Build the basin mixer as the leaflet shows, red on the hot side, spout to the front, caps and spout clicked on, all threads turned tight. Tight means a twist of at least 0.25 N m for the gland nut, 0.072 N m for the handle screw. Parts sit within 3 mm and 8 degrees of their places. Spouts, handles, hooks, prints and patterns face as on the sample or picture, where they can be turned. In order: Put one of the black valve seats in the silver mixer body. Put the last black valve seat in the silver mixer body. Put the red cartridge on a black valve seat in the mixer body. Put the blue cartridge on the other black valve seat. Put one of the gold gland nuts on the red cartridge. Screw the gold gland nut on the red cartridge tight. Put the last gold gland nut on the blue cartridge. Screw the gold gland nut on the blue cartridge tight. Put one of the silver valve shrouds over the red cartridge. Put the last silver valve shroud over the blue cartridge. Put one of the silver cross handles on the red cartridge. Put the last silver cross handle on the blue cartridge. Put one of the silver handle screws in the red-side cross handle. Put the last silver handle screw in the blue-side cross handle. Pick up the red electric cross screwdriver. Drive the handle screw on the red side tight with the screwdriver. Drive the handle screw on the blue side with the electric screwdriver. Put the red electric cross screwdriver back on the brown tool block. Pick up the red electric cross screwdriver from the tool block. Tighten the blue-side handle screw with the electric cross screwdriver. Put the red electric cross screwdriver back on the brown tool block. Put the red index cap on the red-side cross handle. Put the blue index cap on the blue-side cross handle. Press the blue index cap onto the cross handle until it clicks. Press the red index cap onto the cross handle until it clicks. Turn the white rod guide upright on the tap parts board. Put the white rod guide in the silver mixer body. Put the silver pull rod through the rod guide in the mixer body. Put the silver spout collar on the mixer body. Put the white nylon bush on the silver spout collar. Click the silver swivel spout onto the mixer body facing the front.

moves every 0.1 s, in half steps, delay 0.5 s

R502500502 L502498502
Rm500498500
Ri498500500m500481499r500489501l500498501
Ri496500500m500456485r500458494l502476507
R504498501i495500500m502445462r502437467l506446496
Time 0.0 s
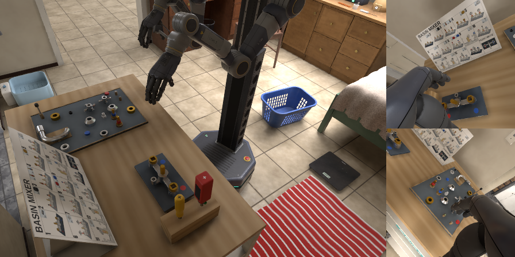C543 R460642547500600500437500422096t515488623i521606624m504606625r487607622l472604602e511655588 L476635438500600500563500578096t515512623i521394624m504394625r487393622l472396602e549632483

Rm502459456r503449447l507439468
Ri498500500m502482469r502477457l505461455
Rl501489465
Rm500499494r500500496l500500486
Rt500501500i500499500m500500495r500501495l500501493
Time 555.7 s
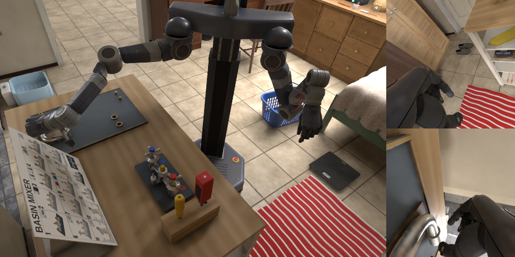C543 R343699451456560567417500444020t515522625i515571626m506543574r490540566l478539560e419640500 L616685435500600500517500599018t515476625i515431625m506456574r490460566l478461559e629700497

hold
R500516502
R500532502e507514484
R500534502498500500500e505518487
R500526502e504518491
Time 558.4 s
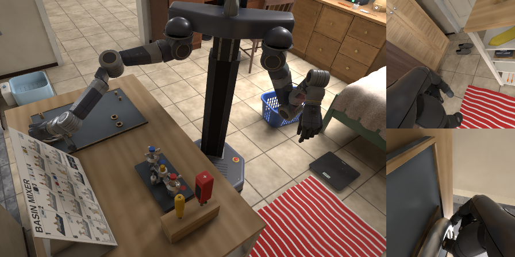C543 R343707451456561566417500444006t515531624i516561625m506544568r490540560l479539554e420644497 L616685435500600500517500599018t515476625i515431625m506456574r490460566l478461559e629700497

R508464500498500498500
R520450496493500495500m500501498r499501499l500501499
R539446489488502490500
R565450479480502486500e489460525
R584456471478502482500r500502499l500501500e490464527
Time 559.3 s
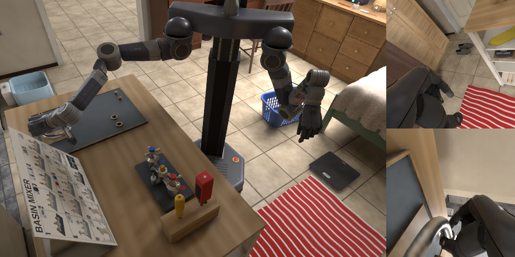C543 R351696448460569560417500445007t517531624i516560625m506545563r490542556l478541551e417636504 L616685435500600500517500599018t515476625i515431625m506456574r490460566l478461559e629700497

R597468468470502476500e497494515
R595472468470502476500e497502515
R593472467470502476500e498506511
R591472469470502476500e498506511
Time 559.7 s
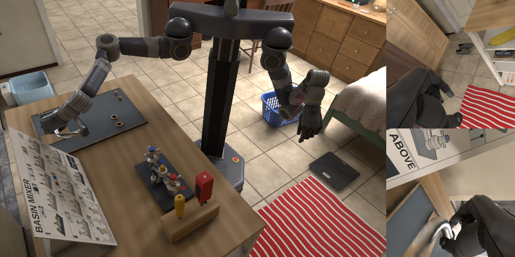C543 R372689440471584545417501445007t517531624i516560625m506545562r490543556l478542551e416631509 L616685435500600500517500599018t515476625i515431625m506456574r490460566l478461559e629700496

R592472471470502476500e498510511
R591472469470502476500e498518502
R590474470470502476500e498522502
R590474470470500476500t501530487i505474488e500520500
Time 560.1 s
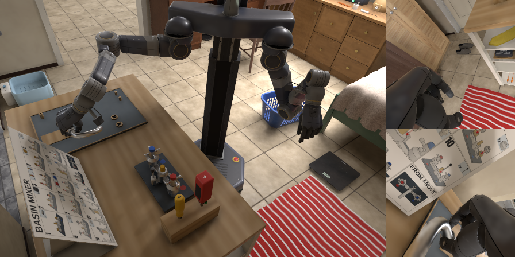C543 R393684432486596525416502445007t517531624i516560625m506545562r490543556l478542551e415631513 L616685435500600500517500599018t515476625i515431625m506456574r490460566l478461559e628700497

R590474472470500478500e501522496
R592474471470500478500e502526491
R591474469470500476500e503526487
R593474467470502476500e503528485
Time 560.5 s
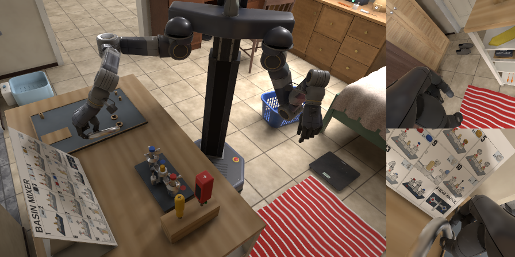C543 R413678424503600502416504446007t516531624i516560625m506545562r490543556l478542551e415634514 L616685435500600500517500599018t515476625i515431625m506456574r490460566l478461559e628700497

R595474468470502478500e505530478
R595474468470500478500e510532471
R595476468470500478500e512528464
R595478468473500479500t508530488
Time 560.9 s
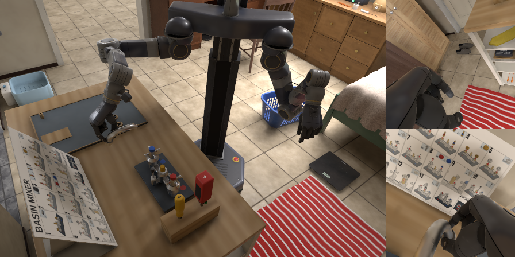C543 R433673416520596480417505444006t513531624i516560625m506545562r490543556l478542551e416639513 L616685435500600500517500599018t515476625i515431625m506456574r490460566l478461559e629700497

R595480468475500481500
R588488470478502482500e522528452
R574502475480502486500e522528460
R554516484486500491500e517530476
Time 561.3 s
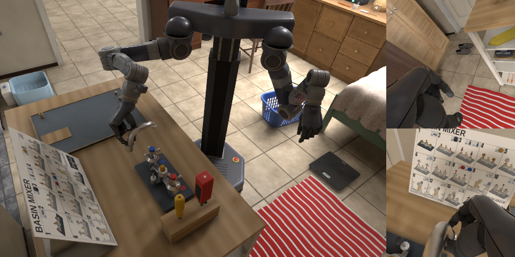C543 R452668408533586462417506444006t511531624i516560625m506545562r490543556l478542551e417644508 L616685435500600500517500599018t515476625i515431625m506456574r490460566l478461559e628700497

R529526491492500494500
R510522498t510530488i505475489
R500510502
hold
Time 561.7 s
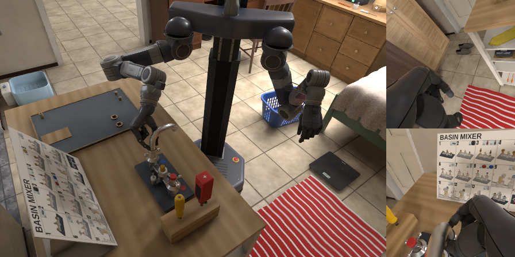C543 R474665400543572446418507444006t511531624i516560625m506545562r490543556l478542551e422651497 L617685434500600500517500599018t515476625i515431625m506456574r490460566l478461559e628700497

hold
hold
hold
hold
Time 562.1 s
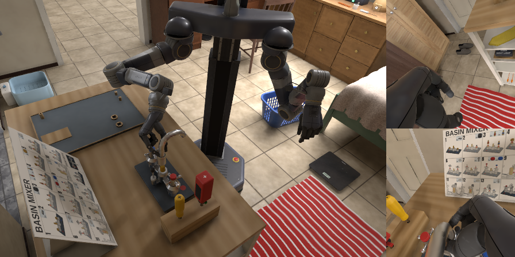C543 R478669398545569443418507443006t512531624i515560625m506545562r490543556l478542551e424656495 L616685435500600500517500599018t515476625i515431625m506456574r490460566l478461559e628700497

R499498504
hold
hold
R498498502
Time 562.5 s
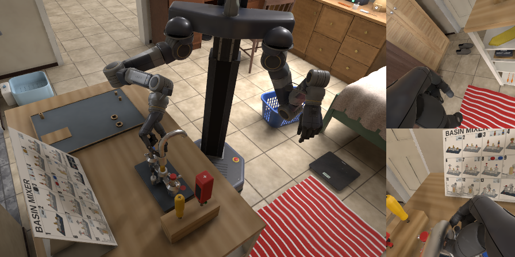C543 R478670398545569443418507443007t514531624i515560625m506545562r490543556l478542551e424656496 L616685435500600500517500599018t515476625i515431625m506456574r490460566l478461559e628700497

hold
R500500502
R502508502505500505500
R502516502510502510500
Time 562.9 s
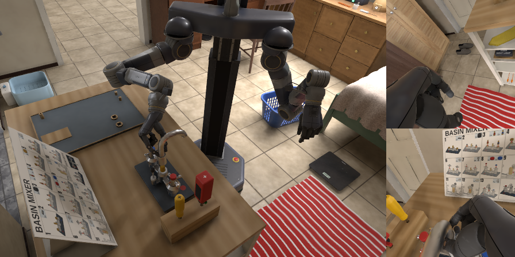C543 R477670399545569443418507443007t514531624i515560625m506545562r490543556l478542551e423656496 L616685435500600500517500599018t515476625i515431625m506456574r490460566l478461559e628700497

R502516500512502510500t508531487i505475489
R502514500510502510500
R500508502
R501502504502500502500
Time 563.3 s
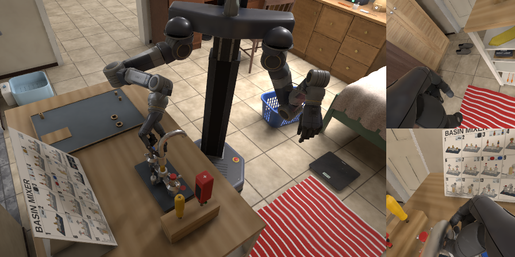C543 R477671398544570444418507443007t514531624i515560625m506545562r490543556l478542551e424656495 L616685435500600500517500599018t515476625i515431625m506456574r490460566l478461559e628700497

hold
hold
R498498502499486506500e492488510
R498498502501476512500
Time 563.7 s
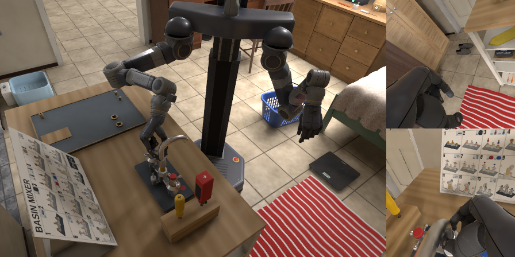C543 R477674398539577449417505445007t517531624i516560625m506545562r490543556l478542551e425653491 L617685434500600500517500599018t515476625i515431625m506456574r490460566l478461559e628700497

R498498502500482510500t503530487
hold
hold
hold
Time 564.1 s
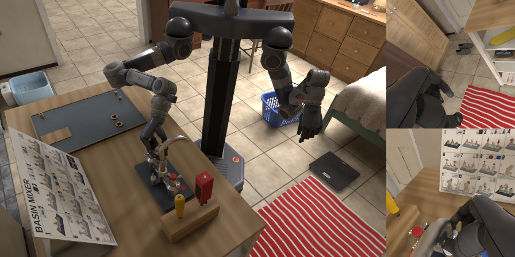C543 R477675398539578451419504442007t517531624i516561625m506545562r490543556l478542551e424653492 L617685435500600500517500599018t515476625i515431625m506456574r490460566l478461559e628700497

hold
hold
R501498504
R503498503
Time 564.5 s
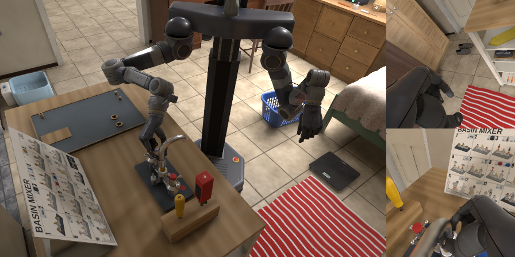C543 R477675399539580454424500435006t517531624i515561625m506545562r490543556l478542551e423651494 L616685435500600500517500599018t515476625i515431625m506456574r490460566l478461559e628700497

hold
hold
hold
R498500502500502498500
R497504503499502496500
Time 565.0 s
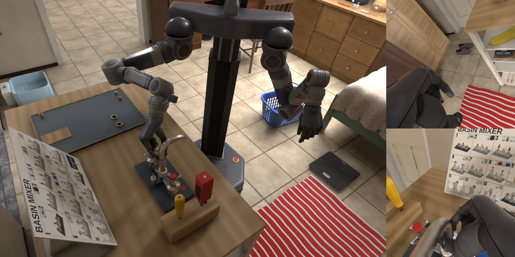C543 R477675399539580454424501435006t517531624i515561625m506545562r490543556l478542551e423651494 L616685435500600500517500599018t515476625i515431625m506456574r490460566l478461559e628700497

R498508502
R500510502
R500512502t502530487
R500512502
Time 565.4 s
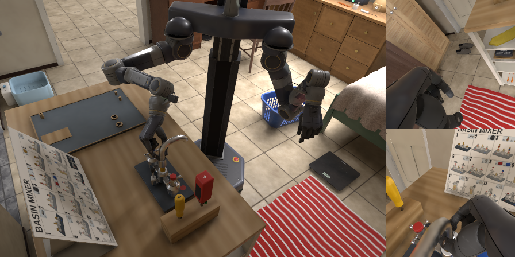C543 R477675399539580454424501435006t517531624i515561625m506545562r490543556l478542551e423652493 L616685435500600500517500599018t515476625i515431625m506456574r490460566l478461559e628700497

hold
hold
R499498504
hold
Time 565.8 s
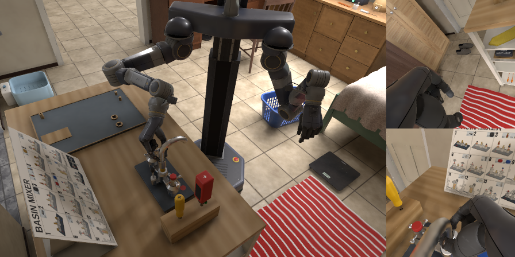C543 R477677399540579454423501436006t517531624i515561625m506545562r490543556l478542551e423653494 L616685435500600500517500599018t515476625i515431625m506456574r490460566l478461559e628700497

hold
R500502502501502504500
R502504502501504506500
R502506502501506506500
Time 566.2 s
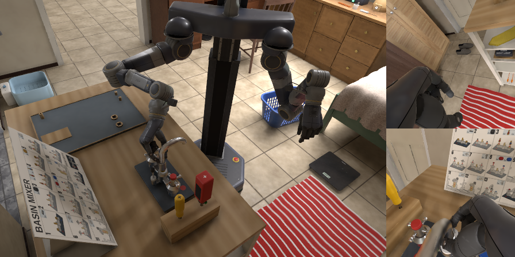C543 R477679399540579454423502436006t515531624i515561625m506545562r490543556l478542551e423655495 L617685435500600500517500599018t515476625i515431625m506456574r490460566l478461559e628700497

R500506502501506506500
R500504502
hold
hold
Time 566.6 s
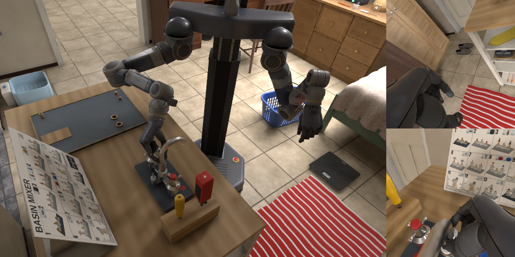C543 R477679399538580454423500437006t515531624i515561625m506545562r490543556l478542551e424654494 L616685435500600500517500599018t515476625i515431625m506456574r490460566l478461559e628700497

hold
hold
hold
R497498503
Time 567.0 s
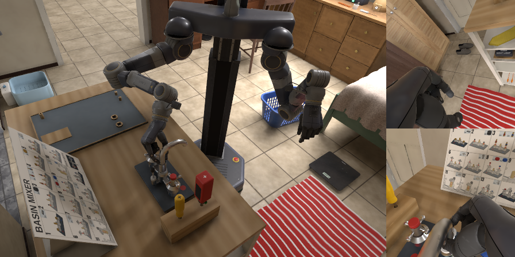C543 R478681399535581453421499439006t515531624i515561625m506545562r490543556l478542551e425654492 L617685435500600500517500599018t515476625i515431625m506456574r490460566l478461559e628700497

Re498492500
hold
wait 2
R498504502t504533485i506471486
R498510502t504534484i506470485
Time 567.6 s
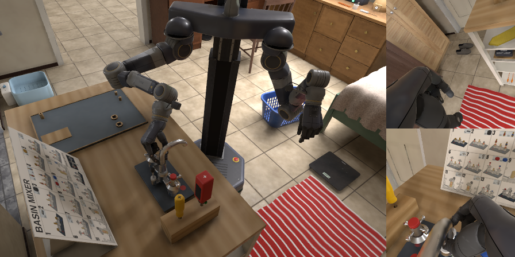C543 R477681399535581453421499439006t515531624i515561625m506545562r490543556l478542551e424654492 L617685435500600500517500599018t515476625i515431625m506456574r490460566l478461559e628700497

R498514502
R498516502
R498520502
R498524502
R500530502
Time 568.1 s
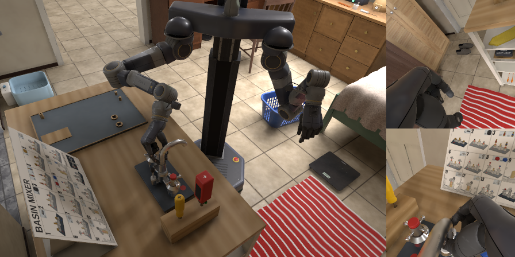C543 R477681399535581453421499439006t515531624i515561625m506545562r490543556l478542551e424654492 L617685435500600500517500599018t515476625i515431625m506456574r490460566l478461559e628700497

R498532500i506468484
R496532499
hold
R500532498
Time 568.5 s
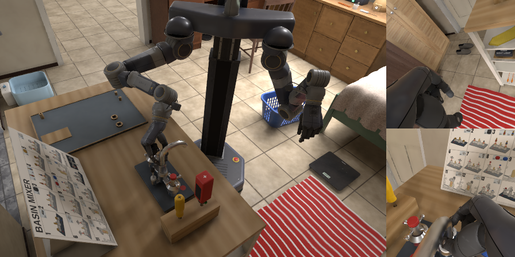C543 R477682399535580452421498439006t518532624i516561625m506545562r490543556l478542551e425656493 L617685435500600500517500599018t515476625i515431625m506456574r490460566l478461559e628700497

R502530498
R502530500
R502530502
R501530504
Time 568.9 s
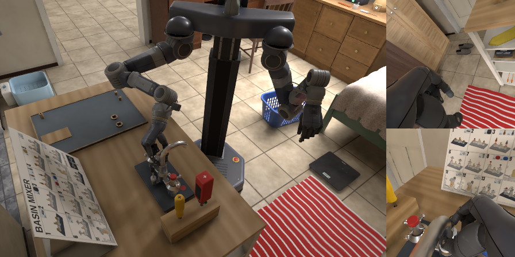C543 R477683399535580451421497439006t519531624i516560625m506545562r490543556l478542551e425657493 L617685435500600500517500599018t515476625i515431625m506456574r490460566l478461559e628700497

R499530504e500500500
R497530503
R496530501
R498530500508502500500
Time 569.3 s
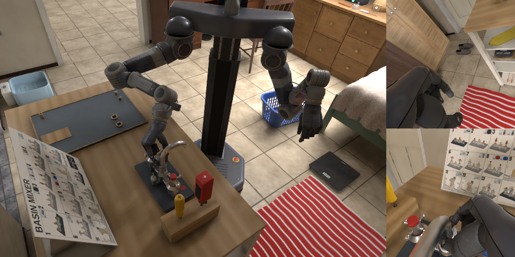C543 R477683399535580451421497439006t519532624i516561625m506545562r490543556l478542551e425657493 L617685435500600500517500599018t515476625i515431625m506456574r490460566l478461559e628700497

hold
R500530498
hold
hold
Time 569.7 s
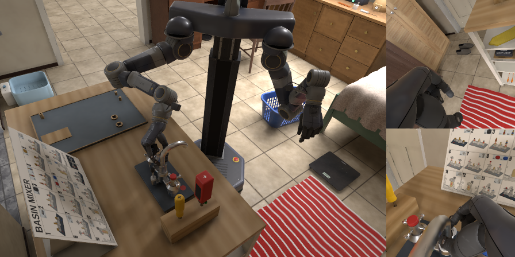C543 R477683399535580451421497439006t520532624i516561625m506545562r490543556l478542551e424656494 L617685435500600500517500599018t515476625i515431625m506456574r490460566l478461559e628700497

R500516500
R500504500
R500502500
R498500500
R498498502
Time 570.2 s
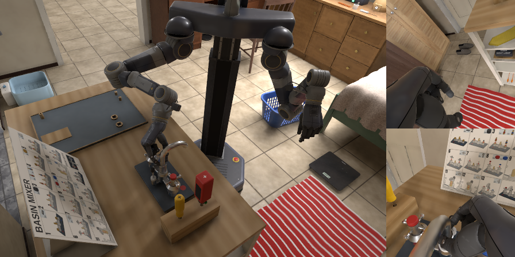C543 R477683399534580451421497439006t520532624i516561625m506545562r490543556l478542551e425656493 L617685435500600500517500599018t515476625i515431625m506456574r490460566l478461559e628700497

R498496502
hold
R498496502
Rt503533485i506469484
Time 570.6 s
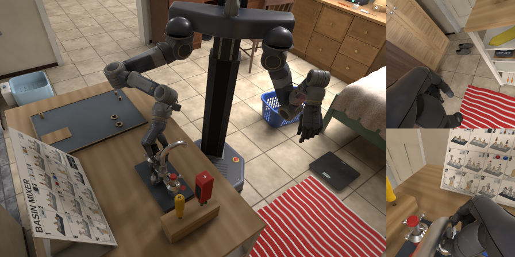C543 R477682399534581453421499439006t518532624i516561625m506545562r490543556l478542551e425655492 L617685434500600500517500599018t515476625i515431625m506456574r490460566l478461559e629700497

hold
hold
hold
R498498502t502526490i504475489
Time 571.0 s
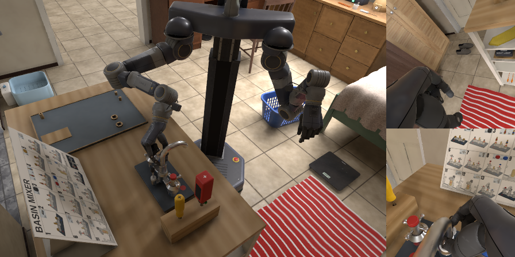C543 R477682399534582454420499439006t517532624i516561625m506545562r490543556l478542551e425655492 L617685435500600500517500599018t515476625i515431625m506456574r490460566l478461559e629700497

Rt501509497i501491497
Rt500499500i500501500
Rt499498500i499502500
Rt500498500i500503500
Rt500497500i500504500
R500500502t498495500i499505500m500499505r500498504l501498503
Rt498496500i499504500m500499506r500499503l500499503
Rt498498500i499503500m500501507r500498507l501498505
Rm500500502r500499504l500499503
